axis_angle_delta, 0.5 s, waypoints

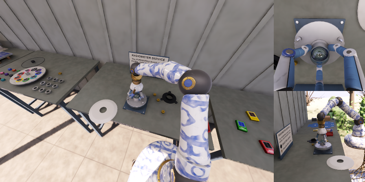R 468 310 87, -1 0 -100, 49 87 -1, 51, tips 0 -33 147, 30 18 146, -29 17 146. Base. Head 17 48. Camera 16 174 673, 64 19 -74, 29 -96 0

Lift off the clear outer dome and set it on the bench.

position: 0.0 0.0 1.9; gripper: 3.4; thumb: 0.0 1.0 -0.3; index: -1.2 -0.7 -0.4; middle: 1.1 -0.6 -0.4
base: 0.0 0.0 0.0
head: -0.1 0.0
